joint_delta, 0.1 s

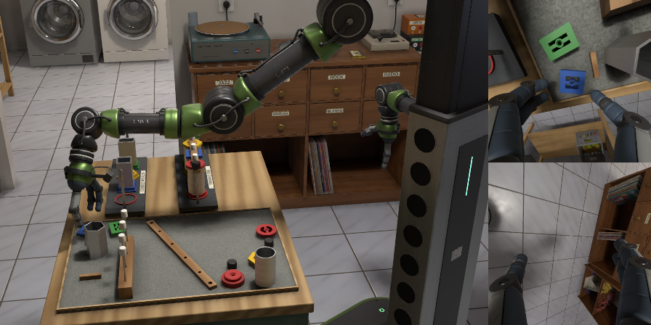R joints 15 -19 112 0 -102 0, 384 -302 759, 50 -13 -86, 83 -22 51, 126, tips 0 -75 146, 12 74 147, -12 74 147. L joints 55 46 46 -38 -81 -104, 405 798 888, 1 -2 -100, -62 78 -2, 63, tips 0 41 145, 12 -40 147, -12 -40 147. Torso joints 632. Base. Camera -963 1337 1717, 71 -55 -44, -62 -79 -1

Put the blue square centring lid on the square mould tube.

Ri500500500m500500500 L504508466498520519501t500501500i500499500m500499500
